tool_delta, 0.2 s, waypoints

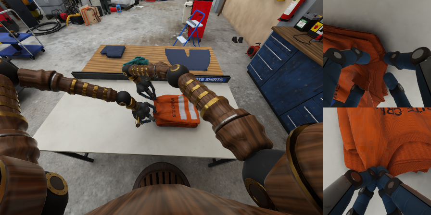R -64 691 582, 60 77 -23, -67 32 -67, 1, tips 0 -8 181, 9 0 183, -4 12 184, -12 3 181. L -72 697 396, 47 88 9, -61 40 -69, 41, tips 0 30 179, 30 0 179, 0 -30 179, -30 0 179. Base. Head -5 55. Camera 797, 0 82 57, 100 0 0

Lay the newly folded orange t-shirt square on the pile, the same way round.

R498501502500500500499t500536473i445500457m503446456r548497460 L499504503500500500506t500504500i504500500m500496499r496500500 B500500500 E499500
